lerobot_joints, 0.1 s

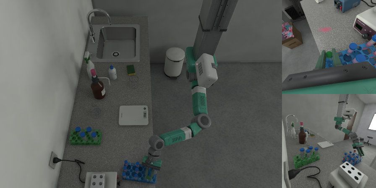R joints -5 76 74 77 -33 -71 126, 672 -357 1008, 73 -22 -65, -29 -96 0, 20. Torso joints 95. Base. Camera 974 -404 2329, -57 1 -82, 1 100 0
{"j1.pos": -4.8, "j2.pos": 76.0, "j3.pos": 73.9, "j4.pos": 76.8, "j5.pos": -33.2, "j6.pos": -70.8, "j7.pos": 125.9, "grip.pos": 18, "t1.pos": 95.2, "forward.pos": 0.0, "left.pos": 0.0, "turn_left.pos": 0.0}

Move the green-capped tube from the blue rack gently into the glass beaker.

{"j1.pos": -4.8, "j2.pos": 76.0, "j3.pos": 73.9, "j4.pos": 76.8, "j5.pos": -33.2, "j6.pos": -70.8, "j7.pos": 125.9, "grip.pos": 12, "t1.pos": 95.2, "forward.pos": 0.0, "left.pos": -0.1, "turn_left.pos": 0.0}
